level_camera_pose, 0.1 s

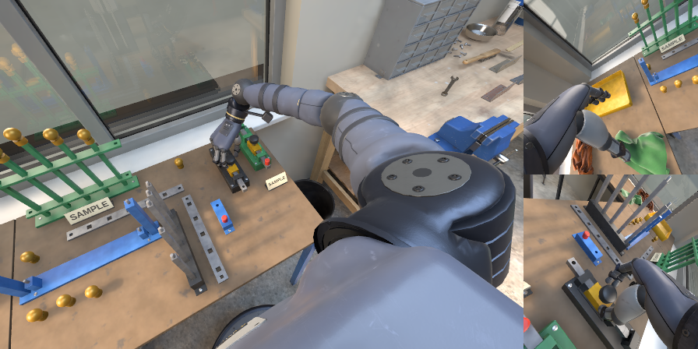R -105 612 504, -1 100 -1, -62 -1 -78, 42, tips 15 18 124, 24 75 126, 6 75 125, -10 40 64, -22 40 57. L -576 364 -153, 0 100 0, 68 0 -74, 96, tips 15 12 123, 21 -106 124, 4 -106 125, -13 -107 122, -28 -104 102. Base. Head -42 54. Camera 709, 0 81 58, 100 0 0
R474653376499600499438499422042t500500500i500500500m500500500r500500500l500500500 L356591212500600500568500426096t500500500i500500500m500500500r500500500l500500500 B500500500 E500500

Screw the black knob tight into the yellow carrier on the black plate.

R474653376500600500479500402042r500500501l501499502
